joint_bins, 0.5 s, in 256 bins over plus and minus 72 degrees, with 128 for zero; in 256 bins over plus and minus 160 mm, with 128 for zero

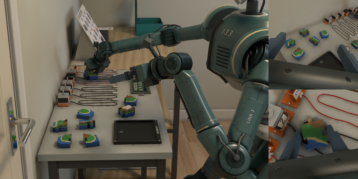R joints 62 53 -69 58 -144 62 73, 602 -583 24, 37 -56 -74, -83 -56 1, 55. L joints 27 37 -14 139 -129 72 7, 448 117 248, 70 -60 -39, -68 -73 -10, 110. Torso joints 352. Base. Camera 477 1352 673, -4 -93 -35, -100 4 0

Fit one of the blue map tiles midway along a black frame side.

128 128 128 128 128 128 128 83 128 128 128 128 128 128 128 255 128 128 128 128
